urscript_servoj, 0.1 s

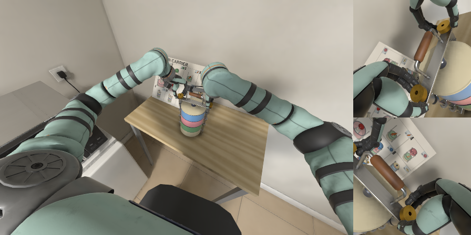R joints 77 20 -56 94 85 -128 124, 499 32 235, 0 -1 -100, 100 -9 0, 28, tips 11 20 104, 20 59 105, 6 61 105. L joints 55 52 -34 103 95 -91 40, 519 175 233, -1 1 -100, -79 61 1, 28, tips 14 -19 105, 20 -61 106, 5 -58 105. Torso joints 354. Base. Head 20 47. Camera 85 30 592, 61 23 -76, 34 -94 -1
servoj([1.3526, 0.3575, -0.9758, 1.6360, 1.4837, -2.2290, 2.1703]) # right
rq_move(168) # right
set_thumb([0.011, 0.020, 0.104]) # right
set_index([0.020, 0.059, 0.105]) # right
set_middle([0.006, 0.061, 0.105]) # right
servoj([0.9606, 0.9161, -0.5887, 1.7943, 1.6573, -1.5950, 0.6932]) # left
rq_move(167) # left
set_thumb([0.014, -0.019, 0.105]) # left
set_index([0.020, -0.061, 0.106]) # left
set_middle([0.005, -0.058, 0.105]) # left
set_torso([0.354])
set_base([0.000, 0.000, 0.0000])
set_head([0.3486, 0.8237])

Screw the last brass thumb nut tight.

servoj([1.2481, 0.4205, -0.8670, 1.6945, 1.3649, -1.9074, 1.5403]) # right
rq_move(169) # right
set_thumb([0.012, 0.022, 0.104]) # right
set_index([0.020, 0.057, 0.105]) # right
set_middle([0.006, 0.059, 0.105]) # right
servoj([1.0173, 0.9183, -0.6916, 1.8895, 1.4770, -1.7511, 1.3107]) # left
rq_move(165) # left
set_thumb([0.013, -0.021, 0.105]) # left
set_index([0.020, -0.059, 0.106]) # left
set_middle([0.005, -0.057, 0.105]) # left
set_base([0.000, 0.000, -0.0001])
set_head([0.3473, 0.8235])
